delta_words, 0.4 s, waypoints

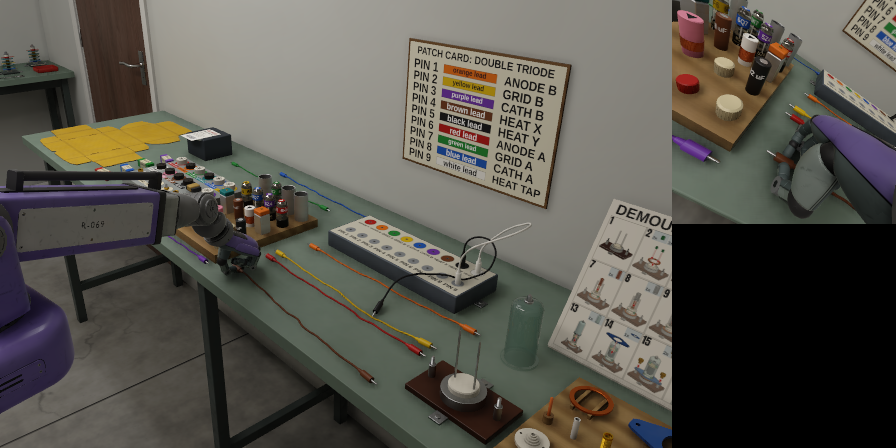R -220 709 1216, -12 99 7, 80 5 60, 0, tips 17 37 103, 19 59 103, 7 32 72, -8 29 65, -17 31 57. Base. Camera 708, 0 43 90, 100 -1 0

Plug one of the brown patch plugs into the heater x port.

R up 22t501505498i501494498m500501498r500500498l500501499 B500500500
